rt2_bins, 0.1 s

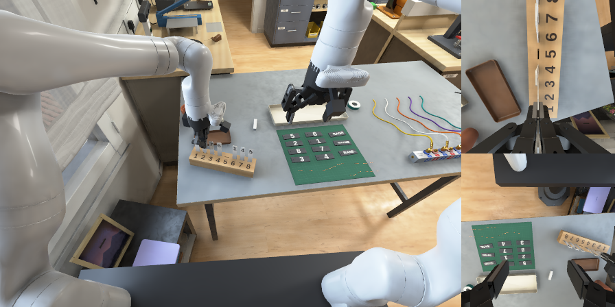R 401 -225 294, 0 0 -100, 0 100 0, 85. L 505 60 97, 0 0 -100, -95 31 0, 1. Camera 19 -5 659, 61 -4 -79, -6 -100 0

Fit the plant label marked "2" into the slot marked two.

0 128 128 128 128 128 128 0 128 128 123 128 128 128 255
